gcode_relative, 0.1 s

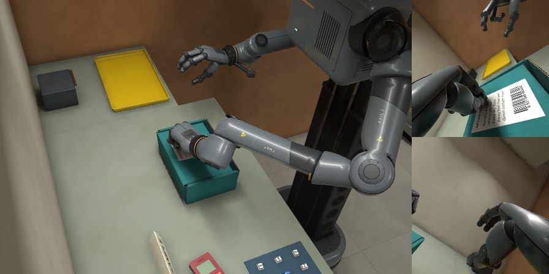R 398 -214 184, 82 -1 -57, 57 -1 82, 60, tips 17 8 124, 27 85 125, 6 85 125, -13 40 67. L 506 -20 93, 11 -42 -90, -21 88 -43, 0, tips 16 -50 120, 24 -53 125, 6 -50 123, -14 -43 57. Base. Camera 836 775 979, -33 -63 -70, -91 41 5

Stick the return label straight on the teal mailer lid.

T1 G91 G1 X0.0 Y0.0 Z0.0 A0.0 B0.0 C0.0 S60.4
T2 G91 G1 X-6.2 Y10.6 Z-0.2
